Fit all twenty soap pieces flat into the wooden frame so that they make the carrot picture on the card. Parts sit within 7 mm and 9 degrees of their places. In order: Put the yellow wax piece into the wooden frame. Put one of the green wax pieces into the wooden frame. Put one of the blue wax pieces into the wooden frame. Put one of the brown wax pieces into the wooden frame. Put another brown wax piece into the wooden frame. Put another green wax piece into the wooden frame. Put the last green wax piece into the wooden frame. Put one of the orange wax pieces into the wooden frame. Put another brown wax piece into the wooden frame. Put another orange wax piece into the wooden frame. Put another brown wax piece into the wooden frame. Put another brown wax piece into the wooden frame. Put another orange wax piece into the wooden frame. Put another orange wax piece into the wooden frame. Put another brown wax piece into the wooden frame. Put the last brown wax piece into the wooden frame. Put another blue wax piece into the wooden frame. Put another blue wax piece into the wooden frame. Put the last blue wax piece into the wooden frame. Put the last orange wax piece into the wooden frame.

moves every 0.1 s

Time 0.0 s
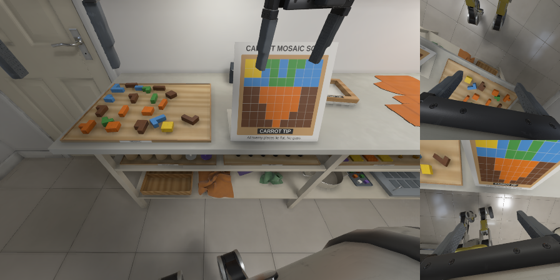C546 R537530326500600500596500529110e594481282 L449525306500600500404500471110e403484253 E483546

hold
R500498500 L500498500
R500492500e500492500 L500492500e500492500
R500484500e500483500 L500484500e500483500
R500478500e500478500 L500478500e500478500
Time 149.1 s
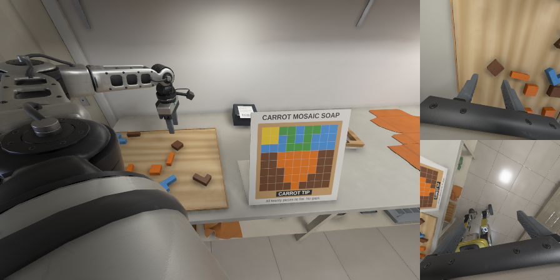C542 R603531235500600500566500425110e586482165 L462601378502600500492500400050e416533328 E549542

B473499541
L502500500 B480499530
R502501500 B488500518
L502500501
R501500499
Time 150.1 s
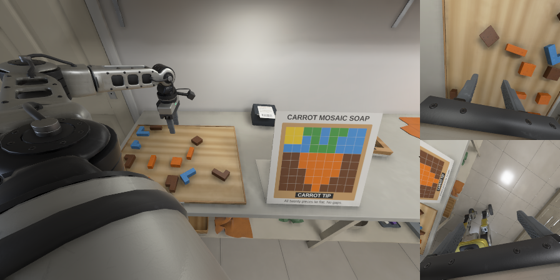C542 R603531235500600500566500425110e586482165 L462601378502600500492500400050e413533326 E549542

L502505484
L505511466
L507516450
L508520443500499500500
L506522450
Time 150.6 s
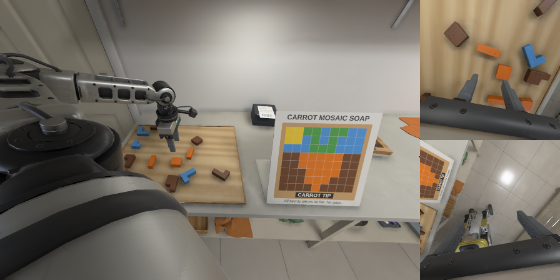C542 R603531235500600500566500425110e586482165 L465609355501600500492501400050e407531320 E549542

L505521465
L503513482
hold
hold
hold
L500500500
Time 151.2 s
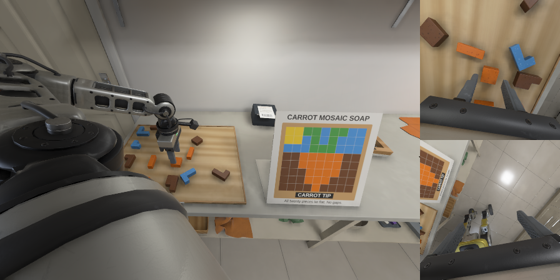C542 R603531235500600500566500425110e586482165 L466614349501600500492500400050e406530319 E549542

L500502500
L499509500
L499516501
L500518501
L500515501
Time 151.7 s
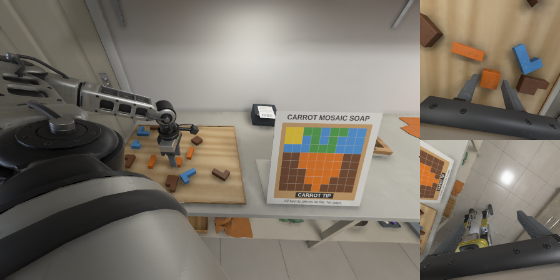C542 R603531235500600500566500425110e586482165 L466620349501600500493500400050e408531321 E549542

L500509500
hold
hold
hold
L500500500500500500460
L500500500500500500460
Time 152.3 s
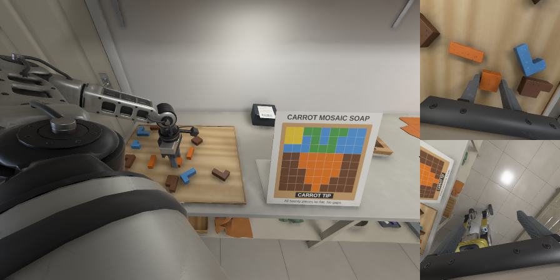C542 R603531235500600500566500425110e586482165 L466622349501600500492500400038e409531322 E549542

L500500500500500500460
L500500500500500500490
L500500500500500500490
L500500500500500500490
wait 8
L500486501500499500500
L499471505500496500500e490499489
L497468520500486500500
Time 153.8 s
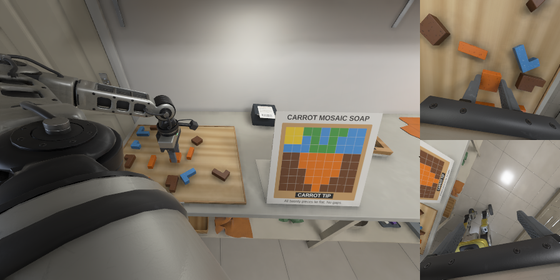C542 R603531235500600500566500425110e586482165 L466614351502600500498500400038e407531319 E549542

L495474537499475500500
L495484547499468500500
L495492550500468500500
L495497544500474500500
L496499534500482500500
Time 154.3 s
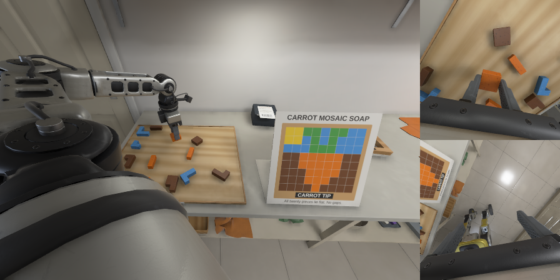C542 R603531235500600500566500425110e586482165 L463608375502600499548498412038e412533325 E549542

L498500519
L499500507501498500500
hold
hold
B501500499
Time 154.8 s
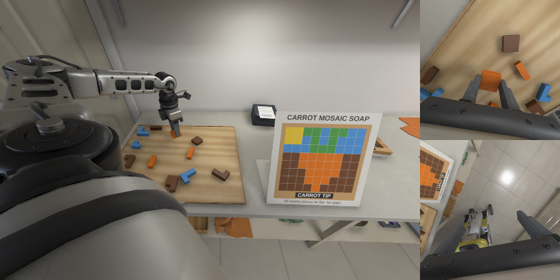C542 R603531235500600500566500425110e586482165 L463608378502600500552499415038e414534327 E549542

B504500494
B511500483
B520499471
R502501500 L503501500 B528499459
B534499449
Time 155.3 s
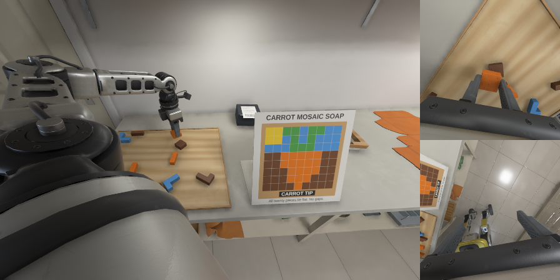C542 R603531235500600500566500425110e586482165 L463608378502600500552499414038e411534324 E549542

B539498440
B544497433
L502499501 B548497428
B551497425
R500500499 B551496423
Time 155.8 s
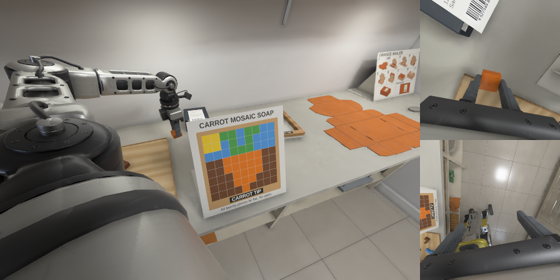C542 R603531235500600500566500425110e586482165 L463608378502600500552499414038e409534323 E549542

R500500499 B551496423
B549496425
B546497429
B542497436
L499500499 B537498444
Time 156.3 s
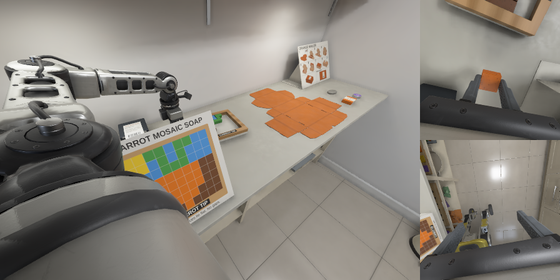C542 R603531235500600500566500425110e586482164 L463608378502600500552499414038e414534327 E549542

B531499453
L498500499 B524499464
R499499500 B516500476
B508500488
R498500500 L498499499
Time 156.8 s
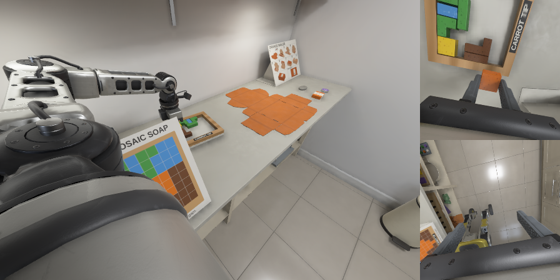C542 R603531235500600500566500425110e586482165 L463608378502600500552499414038e414534327 E549542

hold
R500500500
hold
hold
hold
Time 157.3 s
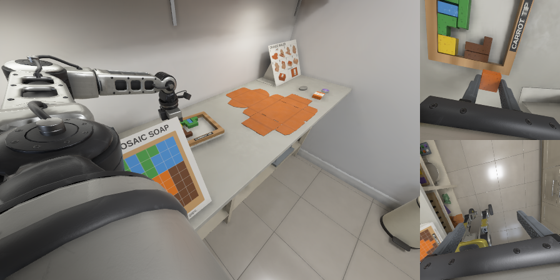C542 R603531235500600500566500425110e586482165 L463608378502600500552499414038e414534327 E549542

L501500502
L507500513
L514500525
L518501532
L519502533
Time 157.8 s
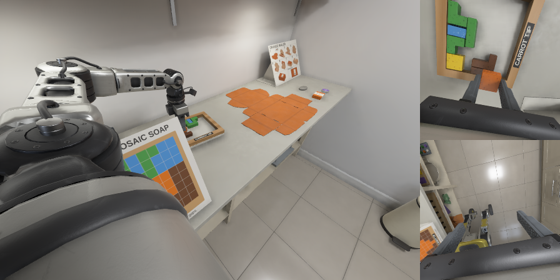C542 R603531235500600500566500425110e586482165 L469608388502600499552499414038e421536333 E549542

L517502530
L514503526501499500500
L510506520
L507508513
L504509507
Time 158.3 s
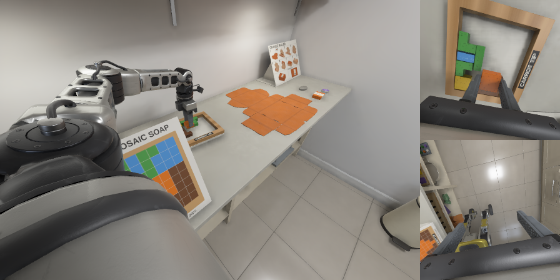C542 R603531235500600500566500425110e586482165 L475611399502600500553499415038e434540340 E549542

L501509502
hold
L499502500
hold
L500500500
hold
